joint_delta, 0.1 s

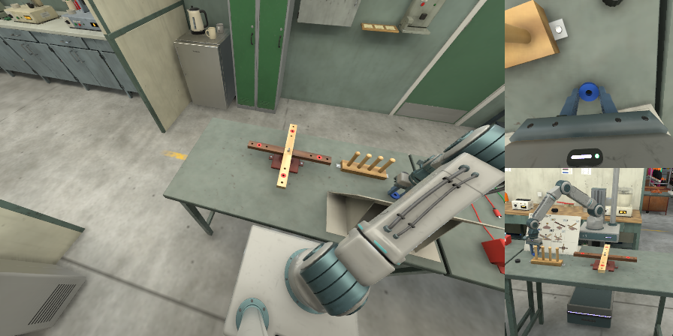R joints 40 53 0 85 0 42 -30, 507 -382 18, 0 0 -100, -18 -98 0, 37. Torso joints 587. Base. Camera -7 169 728, 55 15 -82, 27 -96 0

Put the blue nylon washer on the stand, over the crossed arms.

R497480500509500512503490 B500500500
